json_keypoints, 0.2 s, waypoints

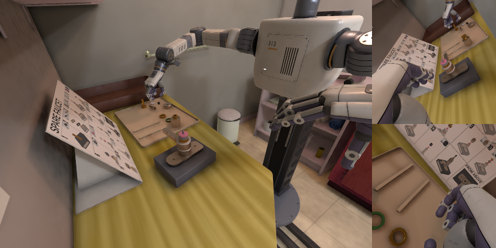R 515 -381 959, 0 2 -100, 95 31 0, 21, tips 17 22 106, 16 73 108, 6 44 74, -10 40 66, -22 39 60. L 480 310 1117, 8 -30 -95, -24 92 -31, 96, tips 15 12 123, 21 -106 124, 4 -106 125, -13 -107 122, -28 -104 102. Base. Camera 781 407 1314, -40 -74 -54, -86 51 -6
{"right": {"points": [514.7, -382.6, 1078.6, 494.9, -387.2, 958.5, 534.3, -374.3, 958.7], "thumb": [16.7, 21.7, 106.1], "index": [16.5, 72.6, 108.1], "middle": [6.4, 43.6, 74.2], "ring": [-10.2, 40.3, 66.0], "little": [-21.7, 39.1, 59.8]}, "left": {"points": [470.1, 345.8, 1231.4, 465.9, 362.8, 1099.3, 494.1, 256.3, 1135.6], "thumb": [15.1, 12.0, 123.1], "index": [21.1, -105.7, 124.2], "middle": [4.0, -106.2, 125.3], "ring": [-12.5, -106.9, 121.6], "little": [-28.1, -104.4, 102.2]}, "base": [0.0, 0.0, 0.000]}

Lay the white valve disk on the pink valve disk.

{"right": {"points": [498.1, -492.4, 1061.6, 477.1, -492.2, 941.6, 518.8, -489.5, 941.6], "thumb": [16.7, 21.6, 106.1], "index": [16.1, 72.6, 108.1], "middle": [5.7, 43.7, 73.9], "little": [-21.4, 38.5, 59.5]}, "left": {"points": [470.1, 344.9, 1231.5, 465.8, 362.0, 1099.3, 494.0, 255.5, 1135.6]}, "base": [0.0, 0.6, 0.000]}
